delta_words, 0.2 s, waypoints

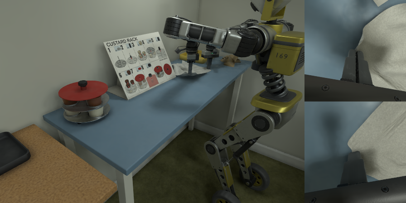R 396 450 1378, 0 100 -1, -96 0 -29, 0. L 230 416 1185, 1 100 0, 14 0 99, 2. Base. Camera 463, 0 46 89, 100 0 0

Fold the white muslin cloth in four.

R right 1 down 2 tipaway 0 open 3 L right 0 tipaway 0 close 2 B500500500
